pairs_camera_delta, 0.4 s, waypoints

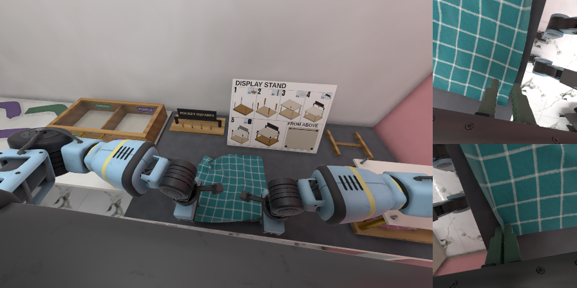R 160 257 522, 0 65 76, 14 -76 64, 2. L -69 215 509, 8 65 75, -13 76 -64, 22. Base. Head 8 50. Camera 1389, 0 -64 -77

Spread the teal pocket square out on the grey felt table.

R: position x=+0 y=+0 z=+0 rotation rx=+0.0 ry=+0.0 rz=+0.0 grip=+20 | L: position x=+0 y=+0 z=+0 rotation rx=+0.0 ry=+0.1 rz=-0.1 | base forward=+0 left=+0 turn_left=+0.0 | head pan=-0.5 tilt=-1.0
